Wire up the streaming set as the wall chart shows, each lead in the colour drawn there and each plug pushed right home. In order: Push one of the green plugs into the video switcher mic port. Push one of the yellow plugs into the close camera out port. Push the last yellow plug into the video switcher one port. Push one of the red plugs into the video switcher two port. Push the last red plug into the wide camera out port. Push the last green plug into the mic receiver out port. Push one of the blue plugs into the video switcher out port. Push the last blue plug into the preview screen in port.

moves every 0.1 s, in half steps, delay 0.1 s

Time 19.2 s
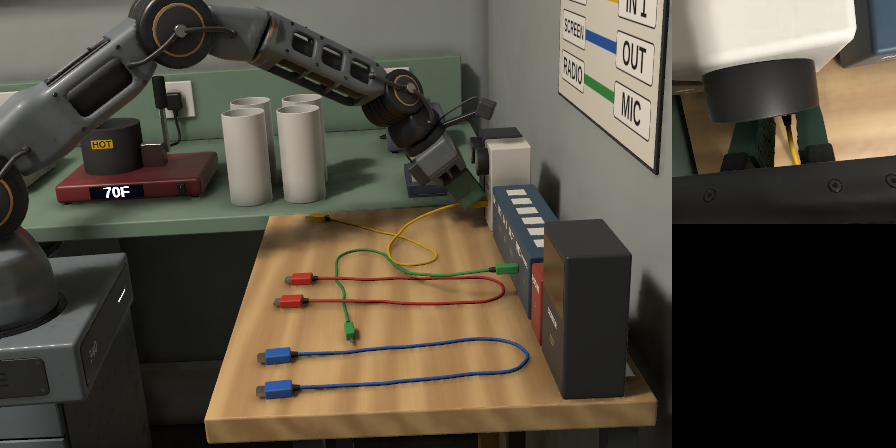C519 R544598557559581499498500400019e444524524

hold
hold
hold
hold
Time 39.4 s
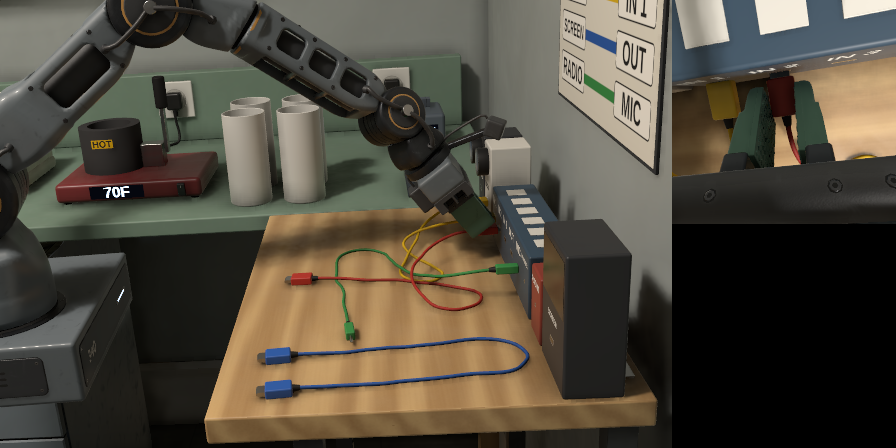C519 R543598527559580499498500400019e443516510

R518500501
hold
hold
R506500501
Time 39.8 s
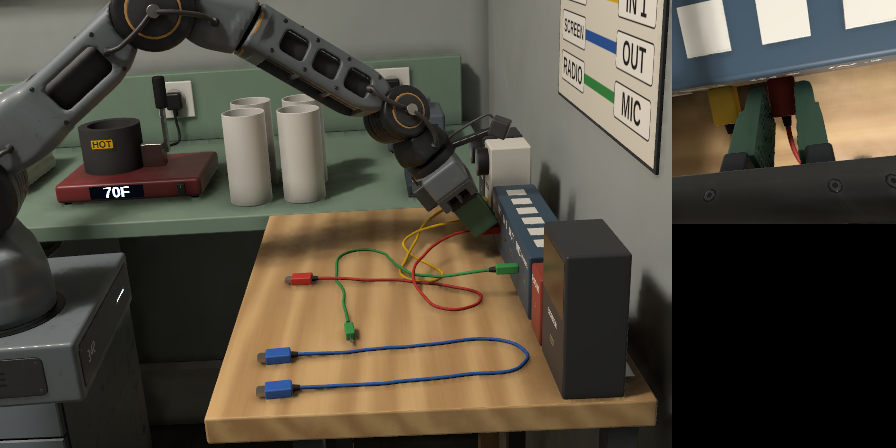C519 R544598527558581498498500400019e443517510

R498500500
R496500501
hold
hold
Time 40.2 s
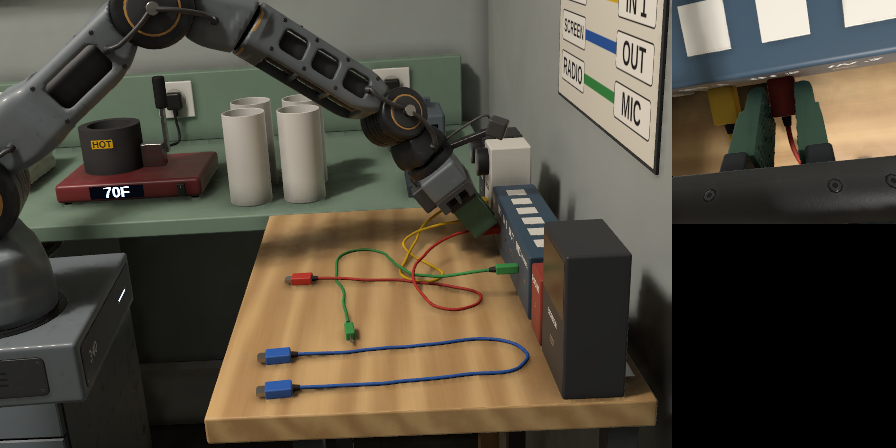C519 R544598527560580499498500400019e443516510

R498500500500500500510
hold
hold
hold
hold
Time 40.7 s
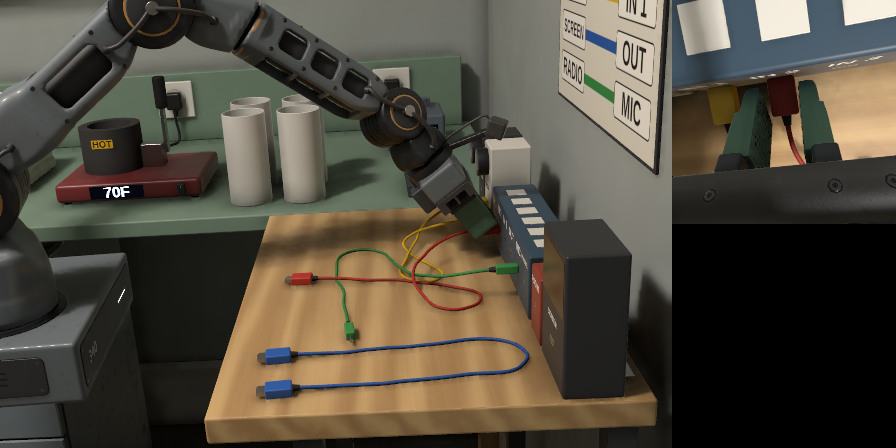C519 R543598527560580499498500400029e442516510

hold
R494492499
R484480499
R471472497500494500500
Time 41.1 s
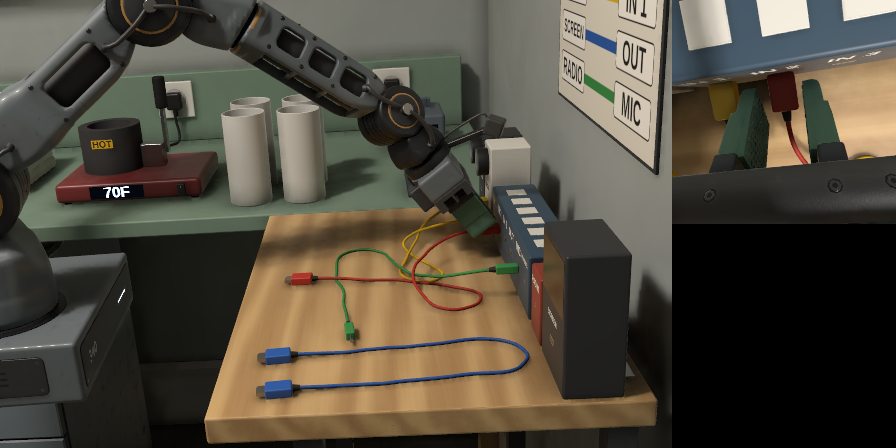C519 R542596527560580499498500400029e441514510

R462472495500484500500
R464476495500474500500
R473484495500470502500
R479490498500470502500
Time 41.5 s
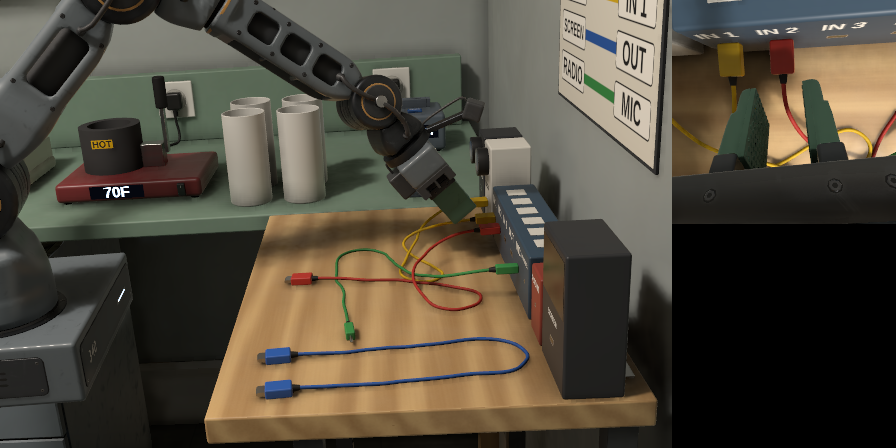C519 R534591526559580511517501402029e434507507

R481492497498470500500
R479494496498468500500
R479494496500464500500
R475494495500458500500
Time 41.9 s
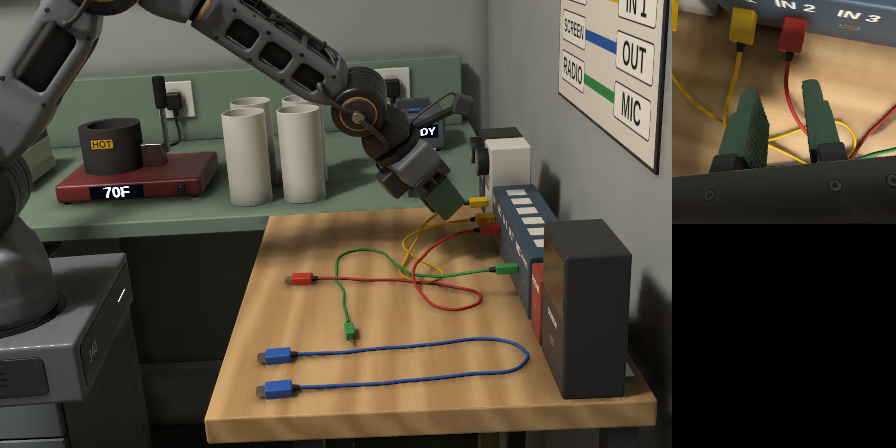C519 R530590525555580522538500407029e432504503

R466494494500448500500
R460494491500436500500
R453496489500424500500
R448500485498416500500
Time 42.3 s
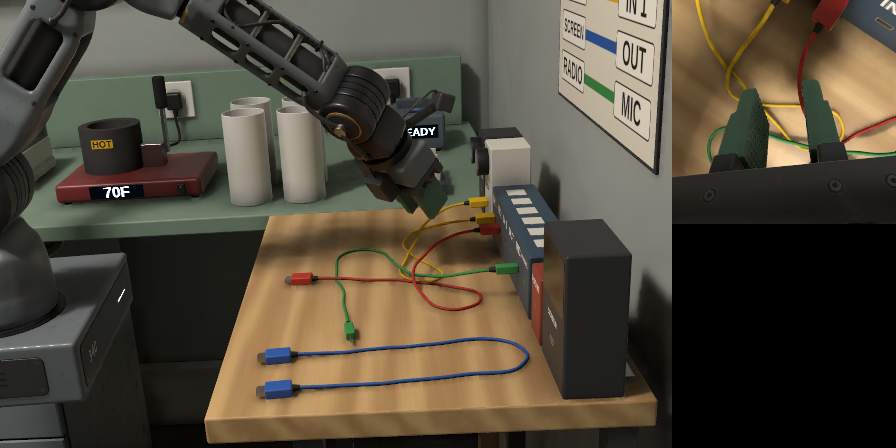C519 R521589523539580545576500434029e430503498

R446500484498414500500
R444502482498412500500
R443506480498410500500
R445508478498410502500
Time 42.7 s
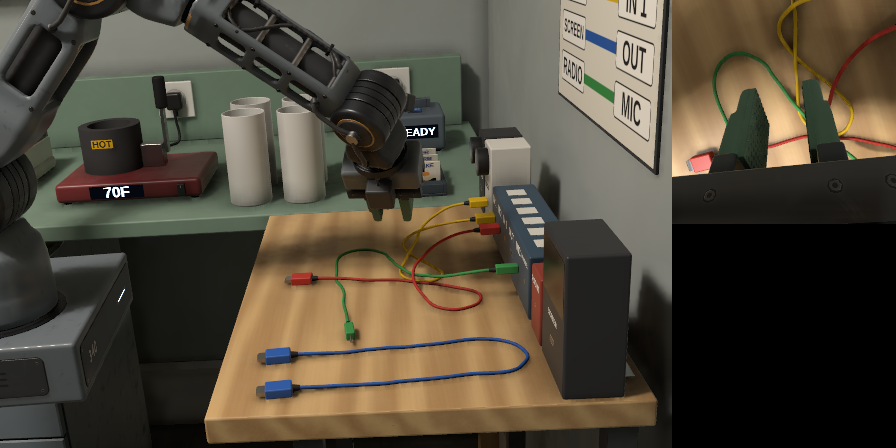C519 R509589519504581559600499494029e434506494

R447510477498410502500
R449512477498410500500
R453512476498410498500
R457514478498412498500
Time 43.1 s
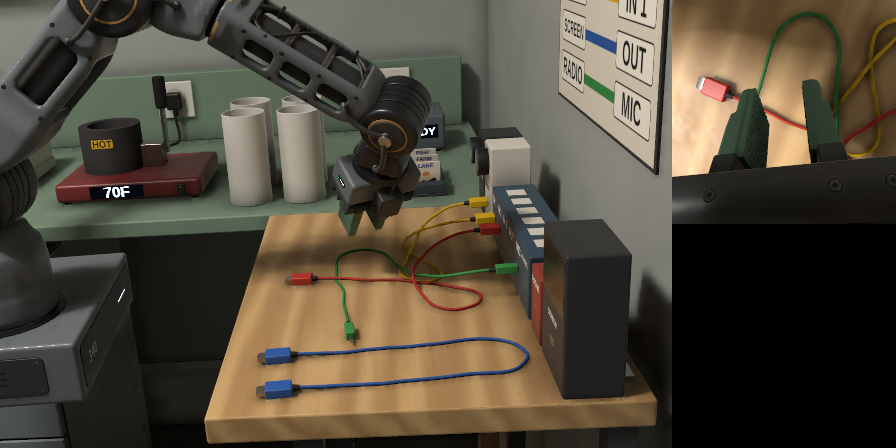C519 R497591513463581545576499565029e440511494

R459516479498412500500
R466518482498418500500
R475518484498430498500
R484518491498450498500
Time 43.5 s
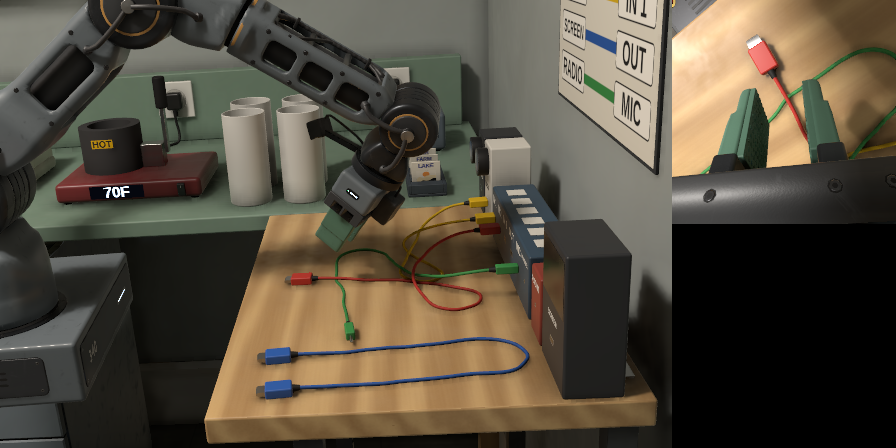C519 R491594510446582520534500594029e443514498

R487520496498474500500
R491516498500490500500
hold
hold
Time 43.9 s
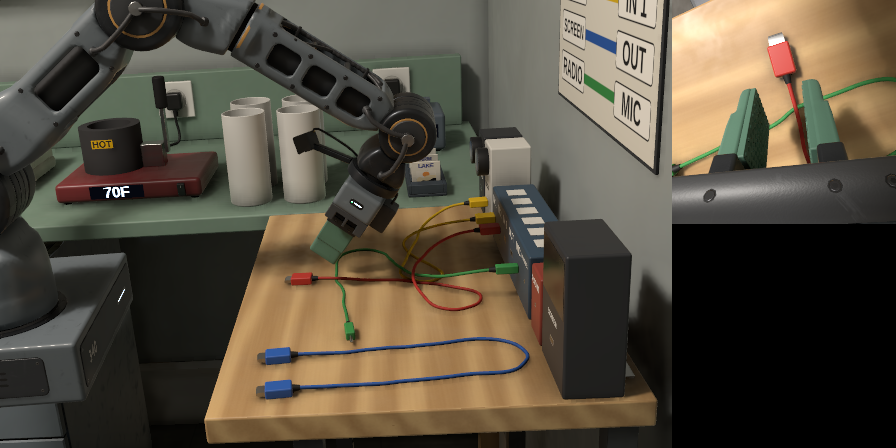C519 R489597509444582513522500598029e443515499

hold
R487508505
R473516507
R465530509
R467540508
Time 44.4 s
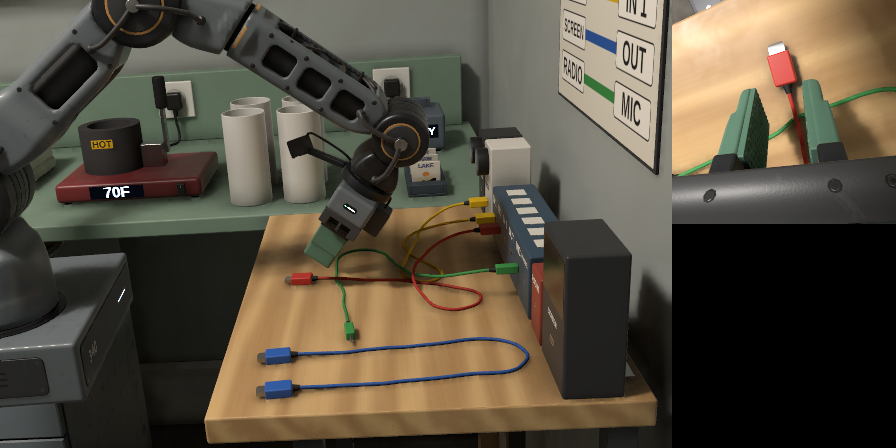C519 R485600510444582513522500598029e441513500

R479538506
R490526502
R496512499
hold
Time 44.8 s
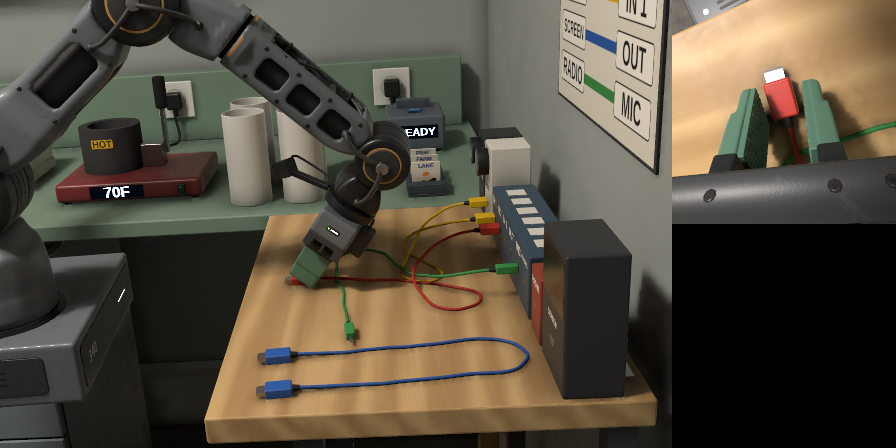C519 R481606511445582512522500598028e442514500

hold
R500502500
R500500500500500502472
hold
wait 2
